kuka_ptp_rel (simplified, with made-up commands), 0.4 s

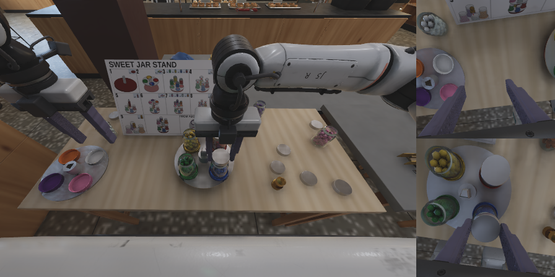R joints 95 22 -87 114 -84 93 93, 349 -37 144, 0 0 -100, 0 -100 0, 53. L joints 122 69 -110 118 -76 94 48, 381 315 189, 0 0 -100, 1 -100 0, 76. Torso joints 356. Base. Head 0 53. Camera 144 0 497, 60 0 -80, 0 -100 0

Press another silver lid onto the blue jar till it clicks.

R: PTP_REL {A1 -0.74, A2 -0.15, A3 -0.71, A4 0.13, A5 -1.03, A6 -0.63, A7 0.18}
R: GRIP(42.7)
